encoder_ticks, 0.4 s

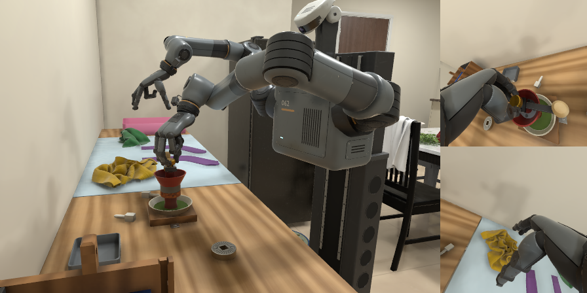R joints 50 134 -43 114 -76 61 -140, 446 -423 1089, -1 0 -100, 87 -49 -1, 96, tips 17 -13 122, 29 106 123, 6 107 125, -13 40 67. L joints 109 26 -89 106 77 -92 127, 496 -119 968, -1 -1 -100, -91 -41 2, 19, tips 13 -28 123, 25 -64 124, 6 -62 123, -14 -43 56. Torso joints 569. Base. Camera 805 707 1204, -48 -85 -22, -87 49 1
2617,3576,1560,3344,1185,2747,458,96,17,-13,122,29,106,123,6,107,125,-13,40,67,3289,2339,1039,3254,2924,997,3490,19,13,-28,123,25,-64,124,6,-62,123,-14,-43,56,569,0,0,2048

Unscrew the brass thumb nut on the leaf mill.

2614,3571,1562,3342,1182,2747,460,96,17,-13,122,29,106,124,6,107,125,-13,40,66,3404,2173,968,2988,3241,888,3792,4,21,-59,110,24,-49,119,6,-50,118,-13,-42,57,570,0,0,2048
